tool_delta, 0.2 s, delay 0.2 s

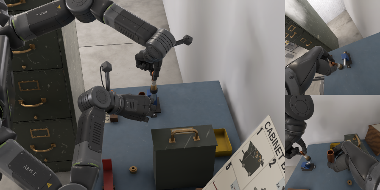R -31 955 1126, 12 70 71, 98 0 -17, 20, tips 16 29 124, 21 64 126, 4 64 125, -12 59 122, -28 61 110. L 8 973 1301, 1 100 1, 37 0 -93, 3, tips 15 -34 125, 16 -59 126, 7 -44 74, -10 -40 66, -22 -39 60. Base. Camera 1185, -2 63 77, 100 3 0

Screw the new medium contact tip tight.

R500500500500500500485t501515496i499489497m501495498r500500500 L501500500500499598497t501487496i502512495m500500496r500500496l501500496
